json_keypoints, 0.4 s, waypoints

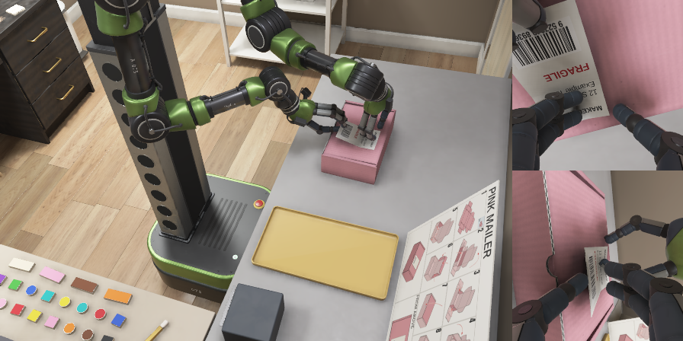R 497 19 107, 90 21 -39, 40 -2 91, 17, tips 0 -19 146, 12 16 147, -12 16 146. L 596 42 92, 2 3 -100, 40 91 3, 32, tips 0 25 145, 12 -24 146, -12 -24 146. Base. Camera 715 -1003 1096, -29 60 -75, 93 35 -9
{"right": {"points": [389.2, -5.7, 154.1, 489.1, 19.8, 90.0, 504.2, 19.2, 124.1], "thumb": [0.0, -18.6, 146.3], "index": [11.5, 15.7, 146.8], "middle": [-11.5, 16.0, 146.2]}, "left": {"points": [593.3, 38.9, 212.1, 606.3, 65.6, 93.0, 585.4, 18.4, 91.3], "thumb": [0.0, 25.0, 145.4], "index": [11.5, -23.9, 146.5], "middle": [-11.5, -23.6, 146.1]}, "base": [0.0, 0.0, 0.000]}

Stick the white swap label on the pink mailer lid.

{"right": {"points": [379.8, -5.6, 154.1, 479.7, 20.0, 90.2, 494.3, 19.4, 122.7], "thumb": [0.0, -16.8, 145.2], "index": [11.5, 15.8, 146.9], "middle": [-11.5, 16.1, 146.2]}, "left": {"points": [593.0, 39.2, 203.3, 606.7, 69.8, 84.3, 583.0, 15.6, 82.4], "thumb": [0.0, 25.9, 145.5], "index": [11.5, -30.9, 147.9], "middle": [-11.5, -30.4, 149.5]}, "base": [0.2, -0.2, 0.000]}
